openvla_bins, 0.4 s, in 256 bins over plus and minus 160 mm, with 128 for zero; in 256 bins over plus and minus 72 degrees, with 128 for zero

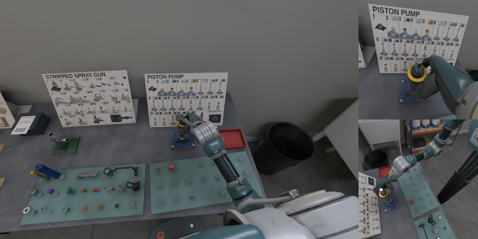R 20 34 757, -46 38 80, 32 -77 55, 63, tips 15 8 124, 23 86 125, 7 86 125, -10 41 66, -21 39 59. Base. Head -15 55. Camera 783, 0 -57 -82

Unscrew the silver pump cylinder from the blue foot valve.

127 128 129 128 128 128 131 128 134 128 128 122 128 128 122 128 128 128 128 128 128 128 128 128 128 128 128
